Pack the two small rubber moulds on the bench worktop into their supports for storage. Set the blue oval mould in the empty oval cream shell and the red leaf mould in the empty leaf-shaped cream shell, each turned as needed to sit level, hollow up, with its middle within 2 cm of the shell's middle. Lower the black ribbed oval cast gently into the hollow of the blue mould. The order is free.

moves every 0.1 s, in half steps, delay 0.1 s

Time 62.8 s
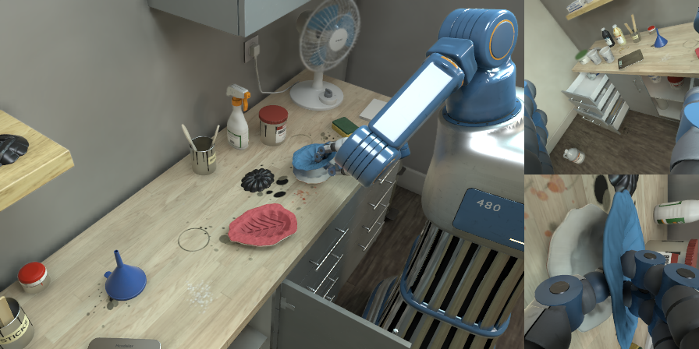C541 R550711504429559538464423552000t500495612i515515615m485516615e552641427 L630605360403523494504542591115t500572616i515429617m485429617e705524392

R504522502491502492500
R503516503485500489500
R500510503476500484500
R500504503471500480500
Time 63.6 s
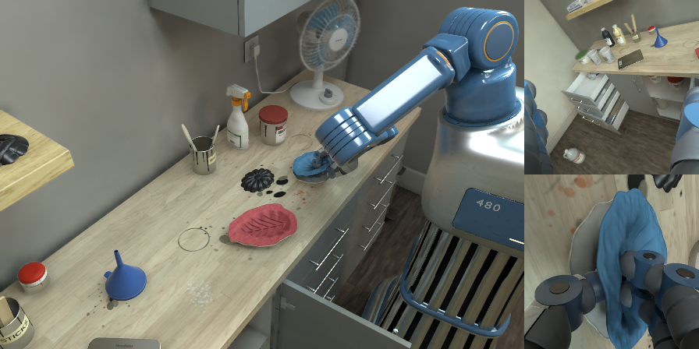C541 R550716504447584513449456574000t500495612i515514615m485516615e542635439 L630605360403523494504542591115t500572616i515429617m485429617e705524392

R500500503473498480500e483490532
R501500502479500484500
R501500502488500492500
hold
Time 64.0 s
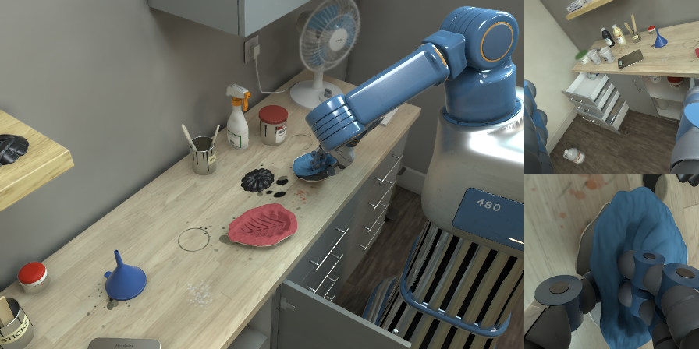C541 R550716505456590500445473579000t500495612i515514615m485516615e539634445 L630605360403523494504542591115t500572616i515429617m485429617e705524392

hold
hold
R497506500487500490500t500503498i500497498m500497499
R497508503475500482500t500499500i500499500m500499500
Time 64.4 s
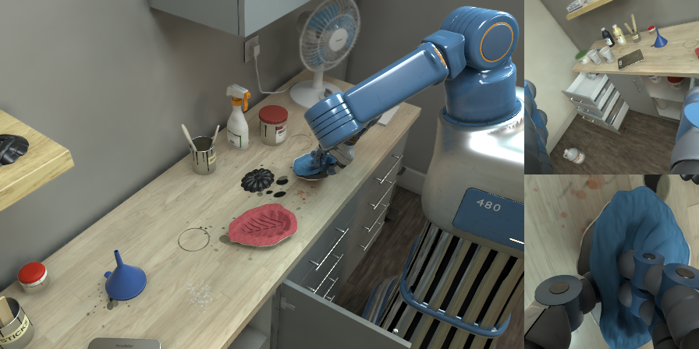C541 R549717505459591496444478580000t500494613i515514615m485516615e538633446 L630605360403523494504542591115t500572616i515429617m485429617e705524392

R497506505471500480500i500501500m500501500e486496543
R500504503473500480500t500499500i500502500m500502500
R502502499479500484500t500499499i500503500m500503500
R503500497483500488500t500498499i500503500m500503500
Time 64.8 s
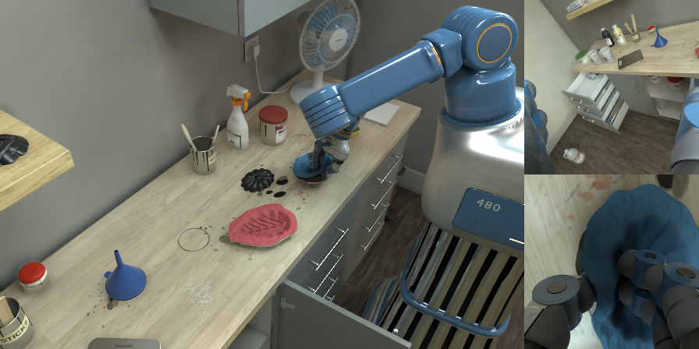C541 R549718505471593478443502582002t500492614i516516615m486518615e536632454 L630605360403523494504542591115t500572616i515429617m485429617e705524392

R503500495489500493500t500485501i500510501m499511501
R503502495495500497500t500473502i499516502m499518502
Rt500469500i499518502m498526502
Rt500474498i500515501m498527500
